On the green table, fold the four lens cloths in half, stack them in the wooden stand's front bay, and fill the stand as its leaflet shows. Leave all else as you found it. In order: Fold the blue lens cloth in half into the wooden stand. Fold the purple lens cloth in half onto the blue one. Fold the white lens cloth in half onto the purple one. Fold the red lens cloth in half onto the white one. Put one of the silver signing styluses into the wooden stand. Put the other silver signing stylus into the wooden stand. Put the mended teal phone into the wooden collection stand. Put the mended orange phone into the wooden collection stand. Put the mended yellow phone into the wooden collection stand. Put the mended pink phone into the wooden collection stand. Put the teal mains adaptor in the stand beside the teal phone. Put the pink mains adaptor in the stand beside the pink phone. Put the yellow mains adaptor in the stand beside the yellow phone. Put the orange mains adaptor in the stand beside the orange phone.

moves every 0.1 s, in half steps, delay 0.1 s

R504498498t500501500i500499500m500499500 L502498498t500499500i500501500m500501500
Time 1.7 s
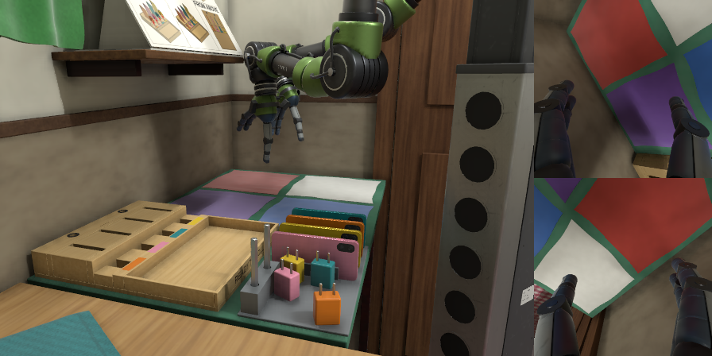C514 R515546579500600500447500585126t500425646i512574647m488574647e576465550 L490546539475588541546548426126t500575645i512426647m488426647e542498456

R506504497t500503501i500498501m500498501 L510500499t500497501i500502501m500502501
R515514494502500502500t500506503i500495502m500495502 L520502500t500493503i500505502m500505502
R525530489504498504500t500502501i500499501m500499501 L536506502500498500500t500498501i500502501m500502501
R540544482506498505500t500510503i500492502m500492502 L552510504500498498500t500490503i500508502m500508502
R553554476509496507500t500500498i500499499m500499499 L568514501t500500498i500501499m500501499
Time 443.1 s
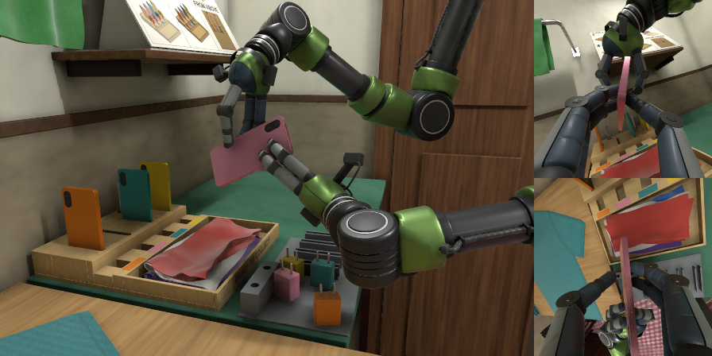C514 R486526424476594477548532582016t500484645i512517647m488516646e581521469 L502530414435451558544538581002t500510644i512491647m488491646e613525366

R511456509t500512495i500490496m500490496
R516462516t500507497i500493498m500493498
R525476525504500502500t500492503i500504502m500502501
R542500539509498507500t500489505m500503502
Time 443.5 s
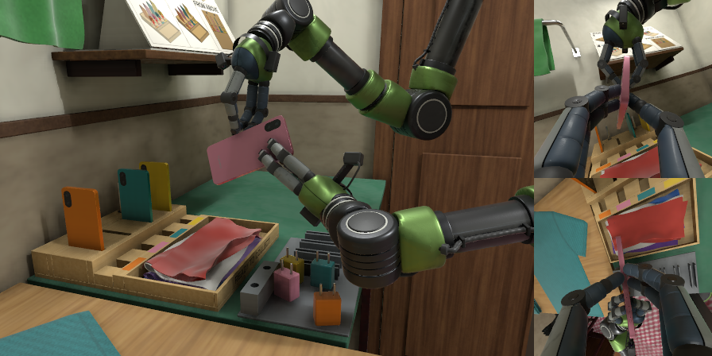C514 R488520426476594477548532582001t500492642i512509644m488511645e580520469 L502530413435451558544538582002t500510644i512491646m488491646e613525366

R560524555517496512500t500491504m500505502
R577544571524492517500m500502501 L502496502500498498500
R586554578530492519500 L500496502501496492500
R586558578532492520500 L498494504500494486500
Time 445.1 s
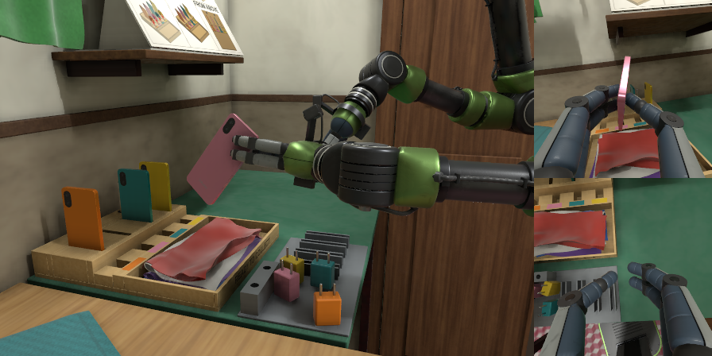C514 R525547460448584517531500595014t500484645i512515646m488515647e642519482 L487529419410495542541519589002t500510644i512491646m488491646e615525364

L450494517497486468500
L448496518497486468500
L444498518498486466500
L436502519498486464500
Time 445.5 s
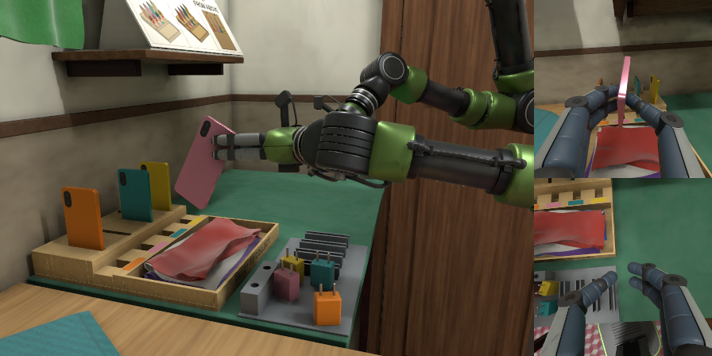C514 R525547460448584517531500595014t500484645i512515646m488515647e642519482 L478529422407512535537513592002t500510644i512491646m488491646e607525365

L427508520498484462500
L419514521498484462500
L413520523496484461500t500479489i500521489
L411522523498486466500
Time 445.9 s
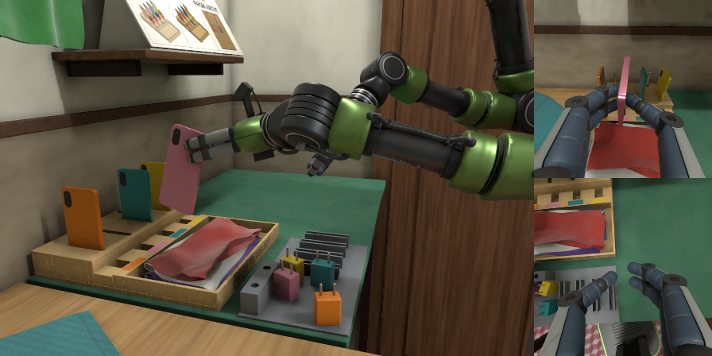C514 R525547460448584517531500595014t500484645i512515646m488515647e642519482 L465532425409533527531507595002t500510644i512491646m488491646e593525369

L413522523497488472500
L417520523498490478500
L421518526498494486500
L425516526499496490500
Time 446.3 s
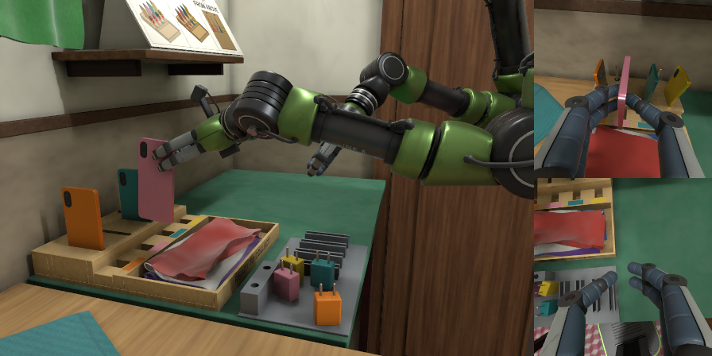C514 R525547461448584517531500595014t500484645i512515646m488515647e642519482 L451536429413546521526505596002t500510644i512491646m488491646e577521374

L427516524499496494500
L427516522501498494500
L429516523500498496500
L435514521
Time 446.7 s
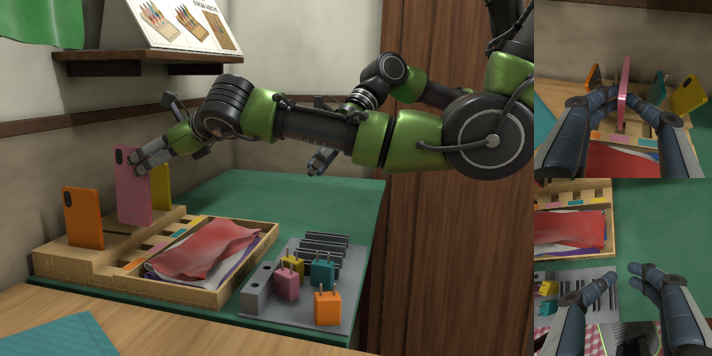C514 R525547461448584517531500595014t500484645i512515646m488515647e642519482 L439539433415549520525504597002t500510644i512491646m488491646e564516379

L444510518
L456508513
L469504509500500498500
L483502506
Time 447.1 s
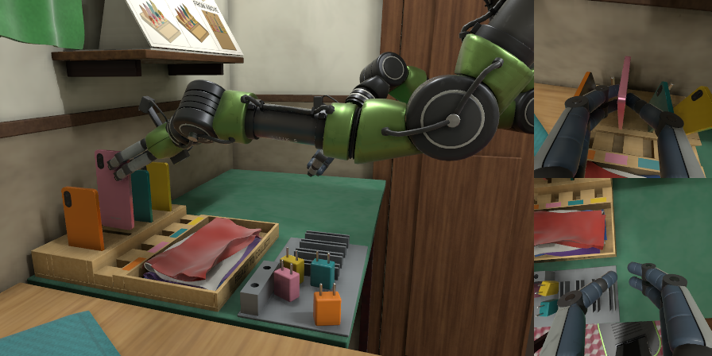C514 R525547461448584517531500595014t500484645i512515646m488515647e642519482 L431541436415549519524504597002t500510644i512491646m488491646e556511381

hold
L498498500
hold
L502496498
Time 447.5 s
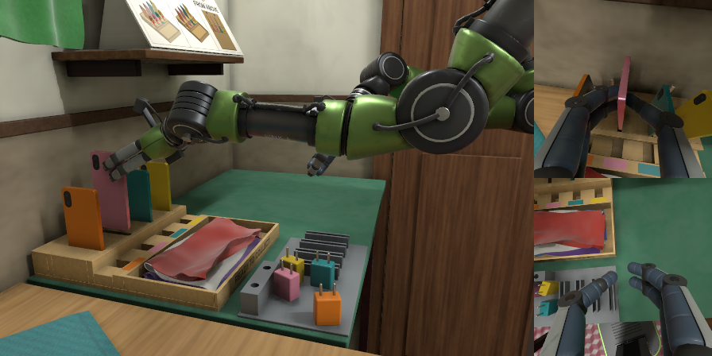C514 R525547461448584517531500595014t500484645i512515646m488515647e642519482 L429542436416550519524504597002t500510644i512491646m488491646e555510382

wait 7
L500498500
L500498500500502500500
hold
L500496498498502500500
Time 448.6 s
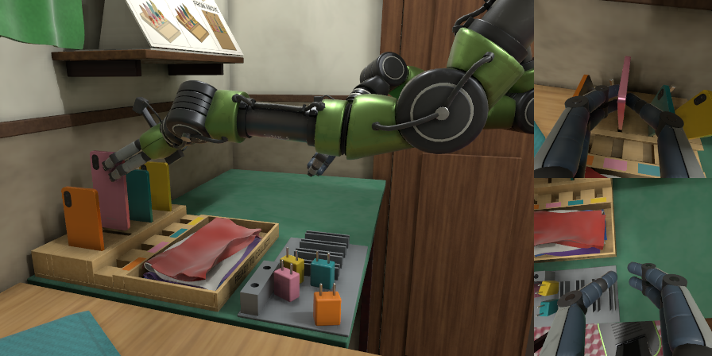C514 R525547461448584517531500595014t500484645i512515646m488515647e642519482 L429542436416550520525504597002t500510644i512491646m488491646e554510382

hold
L502498498
L502502500
L502504500
